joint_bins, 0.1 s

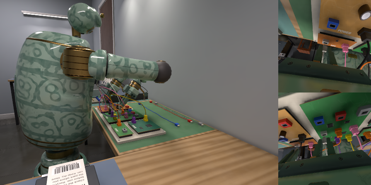R joints 96 8 -97 92 -91 103 48, 334 32 868, -61 2 -79, 0 -100 -3, 15. L joints 110 47 -115 129 -90 96 44, 268 187 866, -61 0 -79, 0 -100 0, 15. Torso joints 234. Base. Camera 48 -824 1121, 41 89 -20, 91 -42 1

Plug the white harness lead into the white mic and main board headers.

128 128 128 128 128 128 128 0 128 128 128 128 128 128 128 0 128 128 128 128
